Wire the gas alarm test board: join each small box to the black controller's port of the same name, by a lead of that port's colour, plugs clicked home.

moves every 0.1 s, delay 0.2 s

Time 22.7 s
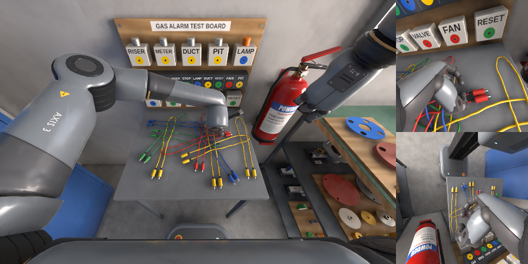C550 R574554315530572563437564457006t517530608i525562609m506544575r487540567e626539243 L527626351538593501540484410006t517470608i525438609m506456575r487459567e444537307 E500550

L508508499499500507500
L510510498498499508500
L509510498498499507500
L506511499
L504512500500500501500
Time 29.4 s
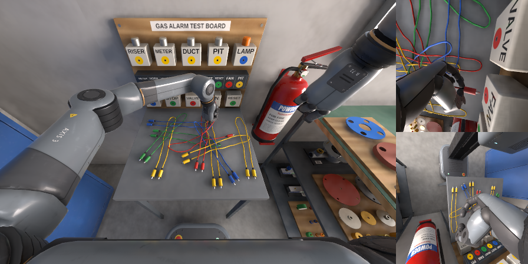C550 R574554315530572563437564457006t517530608i525562609m506544575r487540567e626539243 L524617377565554554534417544000t515461608i525446609m506455563r486457556e438555308 E500550

L502497502499495497500
L503495503498492495500
L503494503498490494500
L503494503498490494500
L502496504499494496500
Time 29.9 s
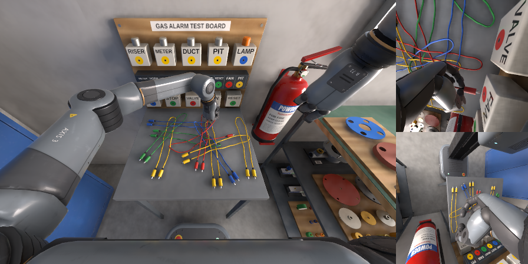C550 R574554315530572563437564457006t517530608i525562609m506544575r487540567e626539243 L525615378562552559524416549000t515461608i525446609m506455563r486457556e438555307 E500550

L501499505500498499500
L500500505
L498499504500501501500
L496498503501503502500
L495497502502504503500t503491496i499508495
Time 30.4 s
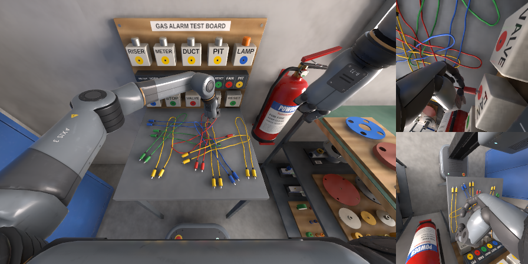C550 R574554315530572563437564457006t517530608i525562609m506544575r487540567e626539243 L525614380560551561519416551000t515460607i525446609m506455563r486457556e439555308 E500550

L494497502503504504500t503490495i499510494
L493496503503505504500t504488494i499511493
L494495503503506504500t504488493i499513492
L496495503503506504500t505487492i499515490
L498496503503503503500t505486492
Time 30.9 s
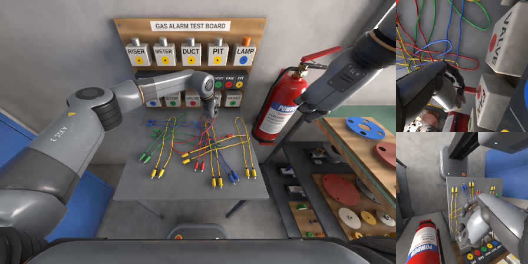C550 R574554315530572563437564457006t517530608i525562609m506544575r487540567e626539243 L523612380562552558529416545000t515459607i525445610m506455563r486457556e438553308 E500550

Lt504486492
hold
L499497503
hold
L499495504
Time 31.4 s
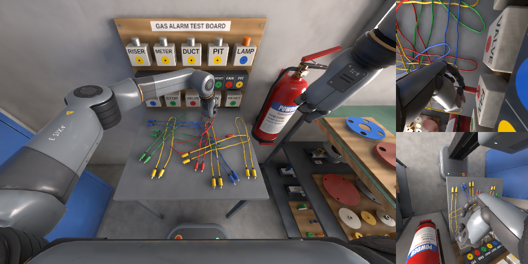C550 R574554315530572563437564457006t517530608i525562609m506544575r487540567e626539243 L523612380562553557532416543000t516458607i525444610m506455563r486457556e438553308 E500550

L499493506
L499493507
L500495508
L500495509
L500495510
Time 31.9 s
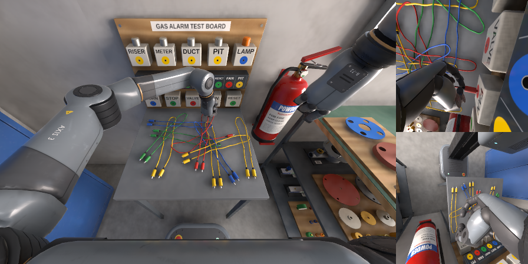C550 R574554315530572563437564457006t517530608i525562609m506544575r487540567e626539243 L522611381562553557532416543000t516457606i525443610m506455563r486457556e438552308 E500550

L501496509
L502496509
hold
L501497508
L500498505
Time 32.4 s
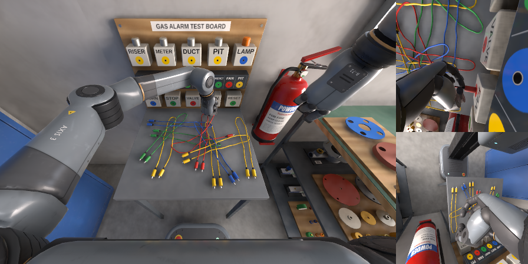C550 R574554315530572563437564457006t517530608i525562609m506544575r487540567e626539243 L523611382562554557533416544000t516457606i525442610m506455563r486457556e439552308 E500550

L499497501
L499497500
L499497499501501500500
hold
L500498499
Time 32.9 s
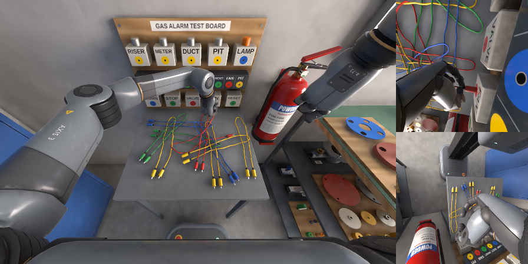C550 R574554315530572563437564457006t517530608i525562609m506544575r487540567e626539242 L522611381562553558532415543000t515457607i525444610m506455563r486457556e438552308 E500550

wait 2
Lt504490494i499515491m500500501r500500501
L500499500t503499497i500507495m500501505r500502504
Lt502509500i500497498m500503508r500504507
Lt502513501i501493499m500501507r500501507
Lt502512502i501492500m500500507r500500506
Lt501507501m500499505r500500504
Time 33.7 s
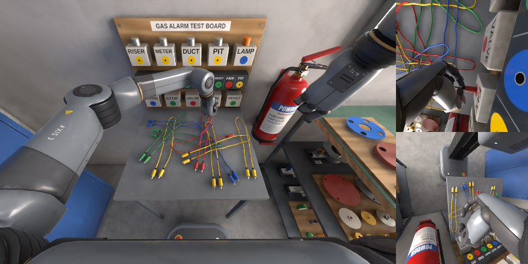C550 R574554315530572563437564457006t517530608i525562609m506544575r487540567e626539242 L523610381563552558532415542000t517464606i525442608m506457570r487460562e438552308 E500550

Lt500502500i500498500
Li500501500
Lr500500501
hold
L498498498
L496496496
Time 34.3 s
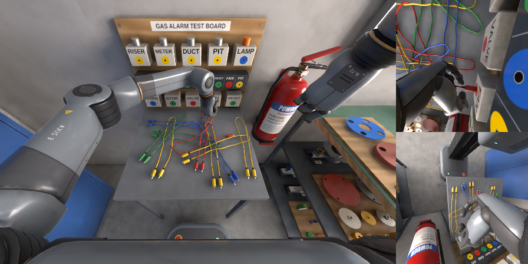C550 R574554315530572563437564457006t517530608i525562609m506544575r487540567e626539243 L523610381563553557533415542006t517470607i525437609m506456575r487460567e438552308 E500550

L493494491
L491493483
L487490476e474487496
L482487470e470484493
L475486468500498500500e464484489
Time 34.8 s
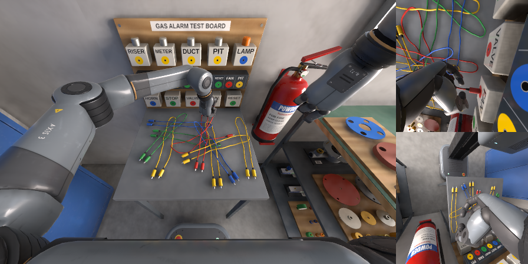C550 R574554315530572563437564456006t517530608i525562609m506544575r487540567e626539243 L519608375563553558533415542006t517470607i525438609m506456575r487460567e429548306 E500550

L465486467500495502500e460481484
L458485467501491504500
L455487468501486505500
L455487471501481505500
L454488473500478505500
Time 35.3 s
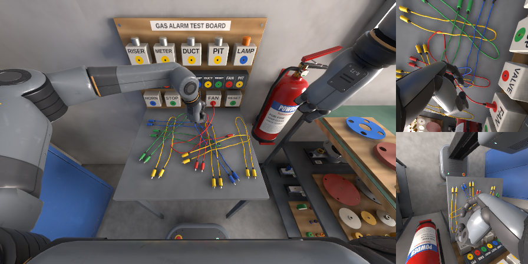C550 R574554315530572563437564457006t517530608i525562609m506544575r487540567e626539243 L501600357554554565531416544006t517470607i525438609m506456575r487460567e409537297 E500550

L454489474500477504500
L455490475499476503500
L454490476499474501500
L455491477498473499500
L455491478498473498500
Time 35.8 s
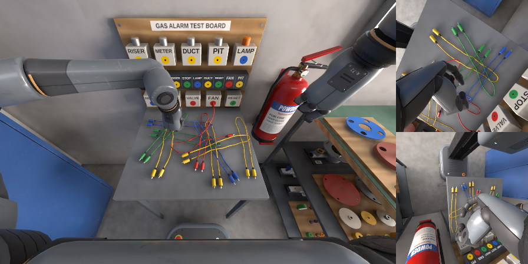C550 R574554315530572563437564456006t517530608i525562609m506544575r487540567e626539243 L475594343520557580516418554006t517470607i525438609m506456575r487460567e395529284 E500550

L454491479497473496500e478492466
L453491479497473493500
L453491480497474492500
L453492480497476490500
L452492480497478489500
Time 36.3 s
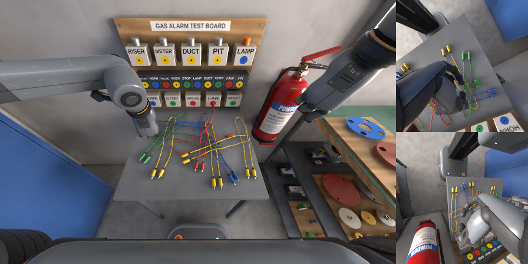C550 R574554315530572563437564456006t517530608i525562609m506544575r487540567e626539243 L448590331484560578480421557006t517470607i525438609m506456575r487460567e381526263 E500550

L452492481497480488500
L453492481497483488500
L458493483498486490500
L462494485499490493500
L468496488499494496500
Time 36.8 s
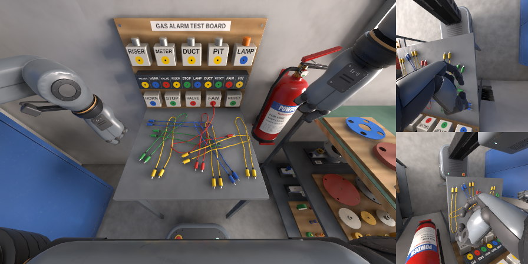C550 R574554315530572563437564456006t517530608i525562609m506544575r487540567e626539243 L422586320471570566444432547006t517470607i525438609m506456575r487460567e376526231 E500550

L474497490499498498500e503503476
L482498493
hold
L498500500
hold
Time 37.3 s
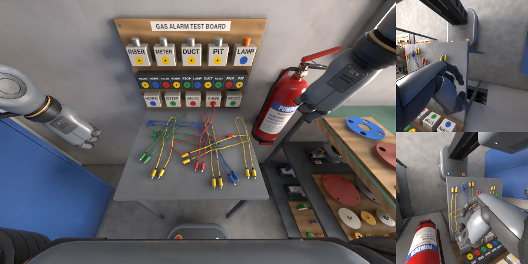C550 R574554315530572563437564457006t517530608i525562609m506544575r487540567e626539243 L408584315471572563437436543006t517470607i525438609m506456575r487460567e378527219 E500550

hold
hold
Re500508507
Re500514512
R496501502
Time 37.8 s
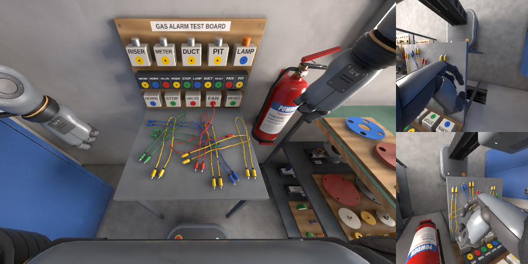C550 R574554315530572563437564457006t517530608i525562609m506544575r487540567e626541244 L408584315470572563437436543006t517470607i525438609m506456575r487460567e378527219 E500550

R485502505501498501500
R473504507502495502500
R464510510503491504500
R459516513505486506500e497516526 L500500500
R455521515506481507500
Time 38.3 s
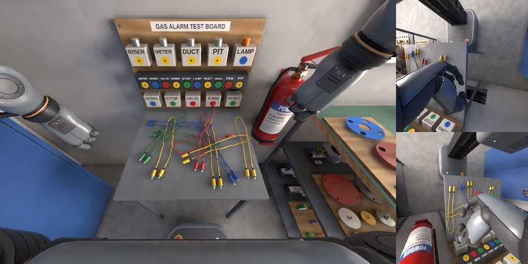C550 R566556318525571565438564455006t517530608i525562609m506544575r487540567e625538249 L408584315470572563437436543006t517470607i525438609m506456575r487460567e378527219 E500550

R453524515507478507500
R453524514508475505500
R454524514508473503500
R456524514508472501500
R458525515509470499500
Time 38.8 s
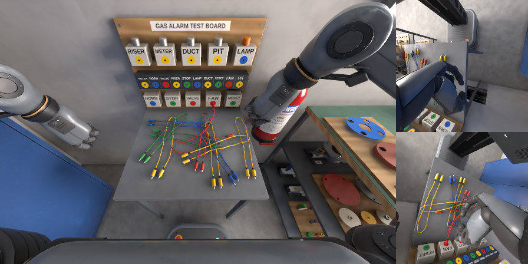C550 R540568326490564576452564440006t517530608i525562609m506544575r487540567e620553266 L408584315470572563437436543006t517470607i525438609m506456575r487460567e378527219 E500550

R461524514509469496500
R462522513509469494500
R463521513510468493500
R465521513510468492500
R467521513510469490500
